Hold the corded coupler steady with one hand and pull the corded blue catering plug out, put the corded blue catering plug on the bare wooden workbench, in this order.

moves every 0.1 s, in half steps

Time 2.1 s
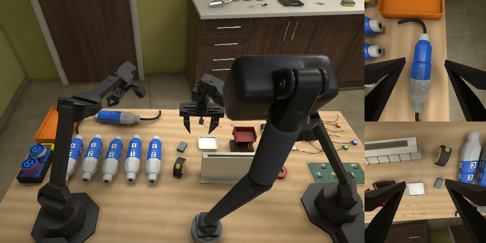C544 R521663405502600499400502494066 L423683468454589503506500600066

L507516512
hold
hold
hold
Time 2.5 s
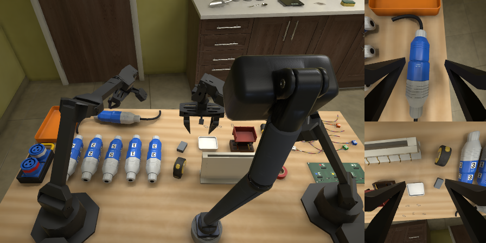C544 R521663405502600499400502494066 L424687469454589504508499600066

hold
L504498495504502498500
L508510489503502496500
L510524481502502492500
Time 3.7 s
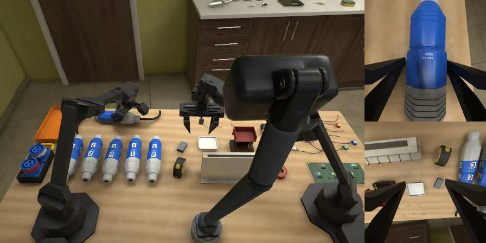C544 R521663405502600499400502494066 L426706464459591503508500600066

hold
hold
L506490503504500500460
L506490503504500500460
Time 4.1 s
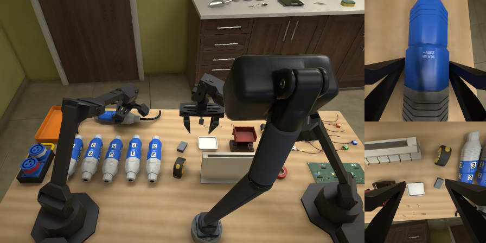C544 R521663405502600499400502494066 L426707464459591503508500600065

L506490503503502501460
L506490503503502501460
L506490503503502501490
L506490503503502501490
L506490503503502501490
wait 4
L511480503
L515468503
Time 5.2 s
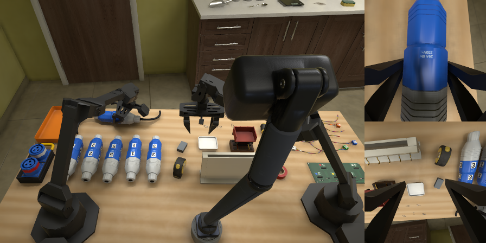C544 R521663405502600499400502494066 L426707464458591503508500600057

L521442505
L525412509
L522382515
L519356517510502497500
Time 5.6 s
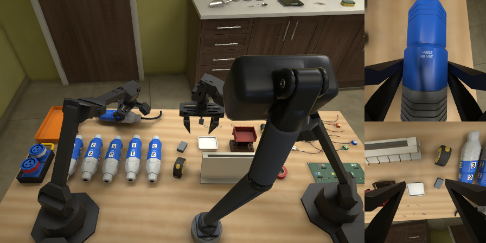C544 R521663405502600499400502494066 L428703463457590500508504600057

L511334519
L505320518
L504318511
L504322507
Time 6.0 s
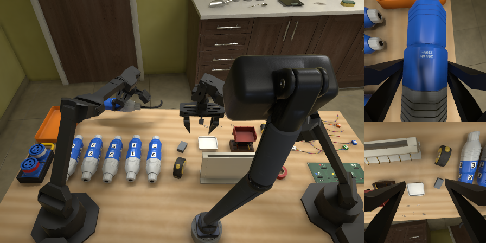C544 R521663405502600499400502494066 L429685464457590500509505599057

L505342504
L504366503
L503398501
hold
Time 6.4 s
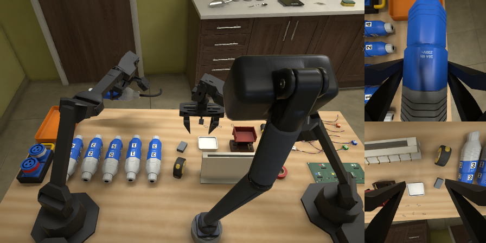C544 R521663405502600499400502494066 L429671464458591500508504600057

hold
hold
R501466493503508510500 L511444494512492498500
R500456484502520512500 L521440484512482498500
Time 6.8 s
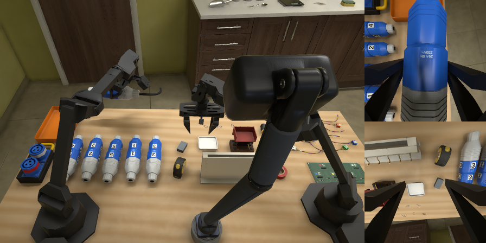C544 R520663405502600499400502495066 L429669464458591499508505600057

R502432470501540522500 L541442462513462499500
R505404454501556531500 L561448441511444499500
R507384442498570538500 L579454423509430500500
R509374433494578540500 L587458413506424499500
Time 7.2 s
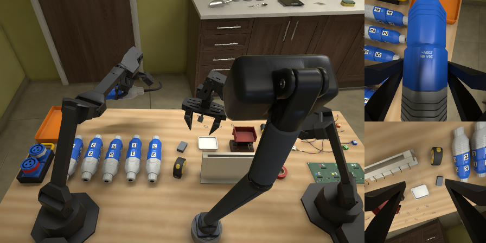C544 R521656401493600500403493524066 L436665456458590490479501598057

R516374430488580541500 L589464413505420497500
R522378428485580540500 L587464413505418497500
R529382427479580541500 L587462413506416494500
R532386425475580541500 L589460413506416494500
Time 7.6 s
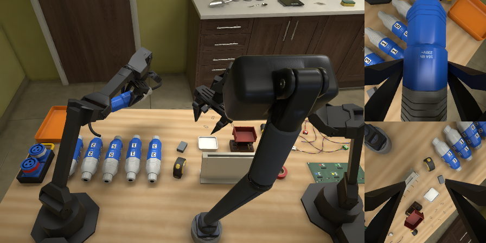C544 R523642391475597500427481566066 L449663443466590473437499577057

R537392425470578541500 L589456408504418495500
R544400426468576541500 L587448400502418495500
R547410428464572538500 L585444397502418495500
R548420433463564536500 L584446399500418496500
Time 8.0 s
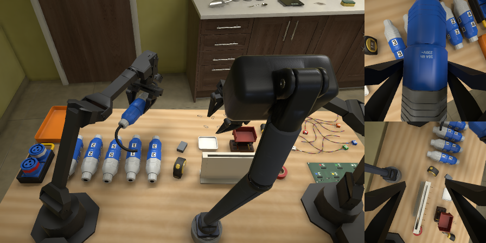C544 R528629381457590499468486594066 L463661429481590460408498538056

R540434444468550529500 L583452402501418493500
R532446458476536522500 L586454403501418493500
R523462471 L587456405504418491500
R515470482494510510500 L589456404504418491500
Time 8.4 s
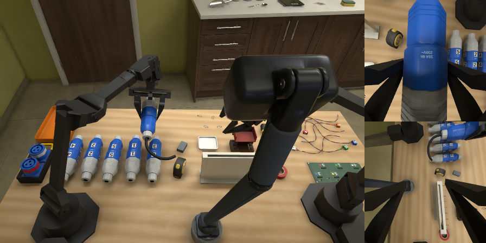C544 R533623374447585498493498600066 L475659415501589454400497491056

L591456404506418490500
R507478492 L594456405506416490500
L595458407505416488500
L593458408505416488500
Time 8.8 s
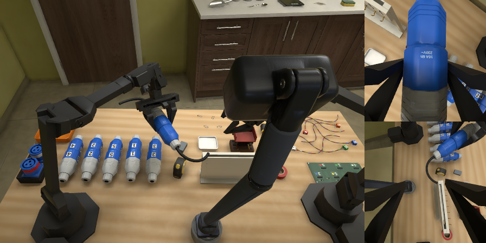C544 R533623374446584498495499600066 L489657402522589461416497446056

L591456409505416488500
R505480493 L590454410505416488500
R502486492 L590450410507418487500
R500496491 L590450410507418487500
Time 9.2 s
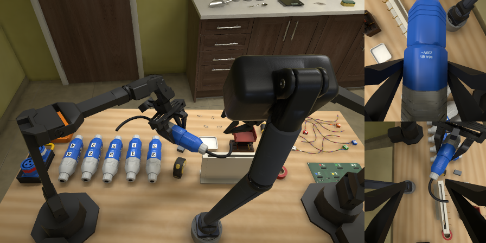C544 R533623374446584498495499600066 L504655389538589476452497413056

R494514489 L583452414507420487500
R490532490 L574456418507426487500
R485540490 L555458433508442486500
R486542492 L537458450508460486500
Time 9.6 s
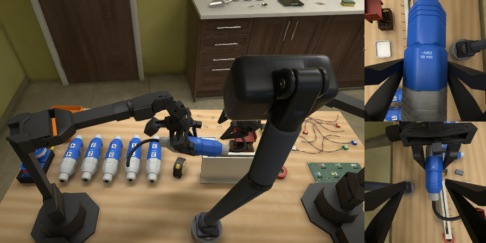C544 R531629374446584498495499600066 L516653376545589496493499400056

R489532492 L520458471508476489500
R493522495501498506500
hold
R499496494
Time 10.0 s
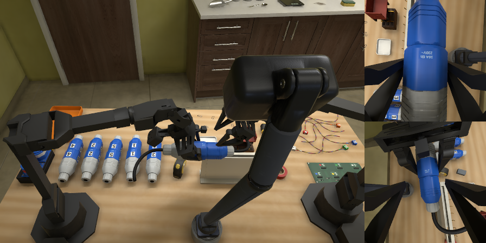C544 R530636374446584498495499600066 L518653373545589502503501400056

hold
hold
R495494496501496506500
R490504499501492506500
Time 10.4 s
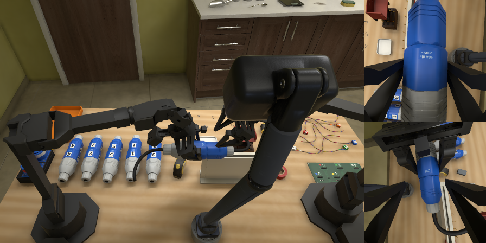C544 R529636373445584498495499600066 L518653373545589502503501400056

R483520502500488509500
R478538510499488507500
R480550513499492507500
R486556512
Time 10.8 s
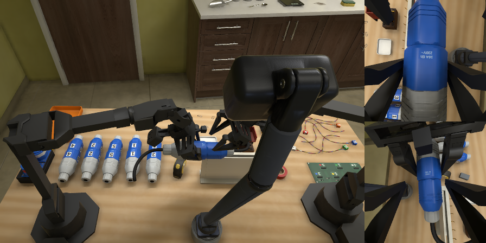C544 R526642374443582494488499599066 L518653373545589502503501400056

R488556507
R489554504
R489544504
R491532505
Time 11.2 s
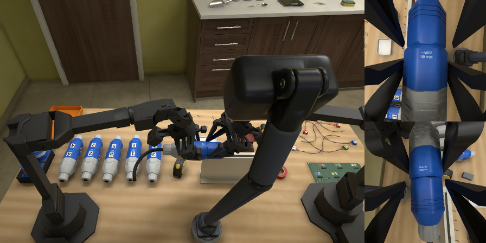C544 R525651374443582494488499599066 L518653373545589502503501400056

R495516503
hold
hold
R499494503501500502460
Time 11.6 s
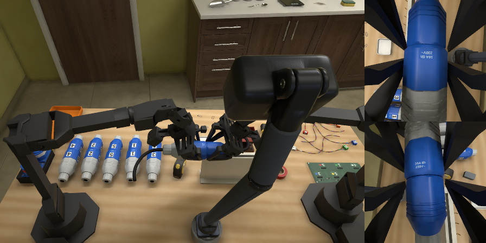C544 R524654374443582494488499599066 L518653373545589502503501400056

R499494503501500502460
R499494503501500502460
R499492503501500502460
R498492501501500502490
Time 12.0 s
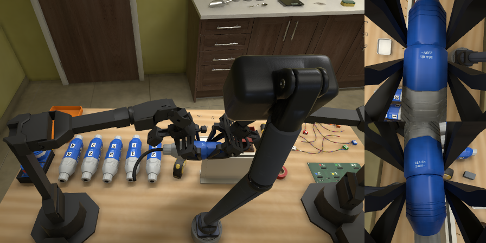C544 R524655374443582494488499599053 L518653373545589502503501400056

R498492501501500502490
R498492501501500502490
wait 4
R519486522504504495500 L488472516500496496500
R541482537509508488500 L470482532499494503500
R570484548510508485500 L442488541499492507500
R592488555510510485500 L417492548500490509500
R588488552 L413492545501490511500
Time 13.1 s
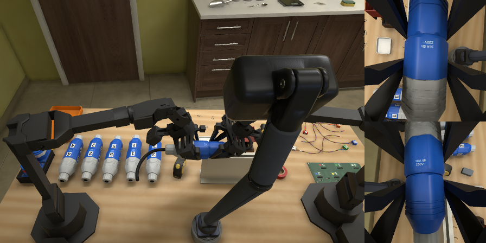C544 R528655376447585496488497599052 L516654374545589501503499400056

L422488541
hold
hold
hold
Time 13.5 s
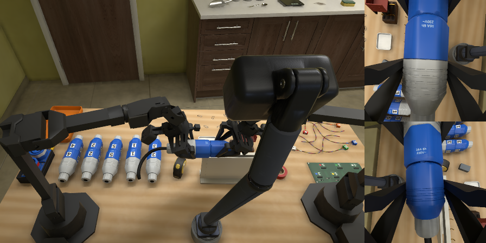C544 R532655377448585497488496599052 L513654374544590501504499400056

R521476518503504501500 L474482519505496504510
R505466502503500505500 L504478507504500500509
R502464499 L545472507505500497500
R488458491 L596462504502500487500
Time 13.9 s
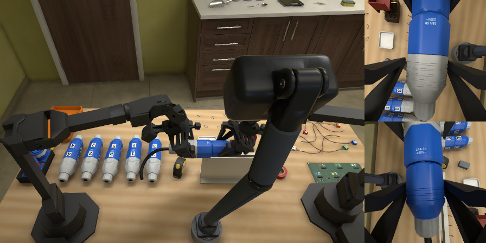C544 R533656378450587498488496599052 L515653376542591502505500400066

L593470499
L561474499502500492500
hold
hold
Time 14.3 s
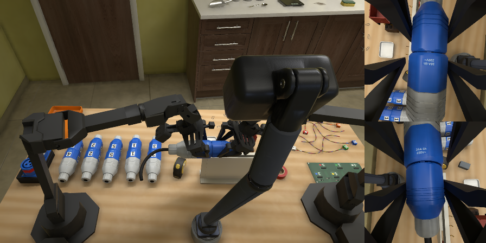C544 R533655377450587498488496599052 L524652376544590502505500400065

hold
hold
L506478499502500495460
L506478499502500495460
L506480499502500495460
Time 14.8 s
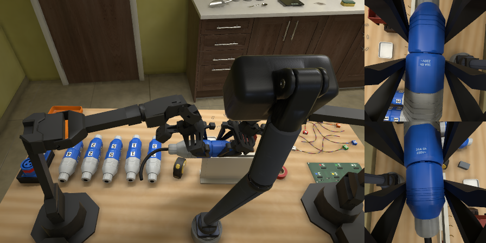C544 R533655377450587498488495599052 L524652375544590502504500400057

L506478506502498495460
L506478506502498495490
L506478506502498495490
L506478506501498493490
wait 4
R501468511507502505500 L473476517502494504500
R518474524511506499500 L440474528501490513500
R548478533511506496500 L406478533501488518500
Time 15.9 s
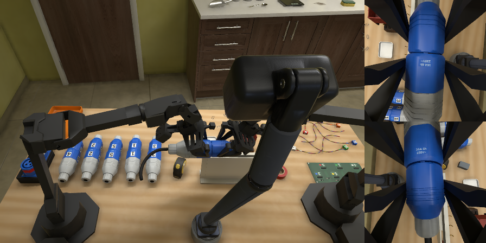C544 R533655377450586499489495599052 L523652375543590501504500400057

R577486540511508492500 L382482539502488520500
R585488542 L386482542
L408482544
R558492539
